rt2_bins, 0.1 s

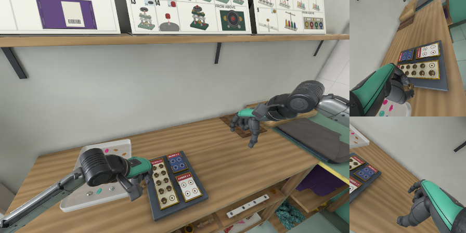R 491 -288 201, 0 -1 -100, 97 26 0, 49, tips 15 3 125, 15 91 125, 6 43 74, -10 40 66, -22 39 60. L 424 61 65, -1 0 -100, -76 65 1, 8, tips 15 -30 124, 15 -62 125, 7 -43 72, -10 -40 64, -22 -39 58. Base. Head -6 26. Camera 145 -9 521, 83 -9 -54, -10 -99 1

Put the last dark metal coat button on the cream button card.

0 128 128 128 128 128 128 123 128 128 128 128 128 128 128 128 128 128 128 128 128 128 128 122 110 126 128 127 145 242 128 128 128 128 128 128 128 128 128 128 128 128 128 128 128 128 128 128 128 128
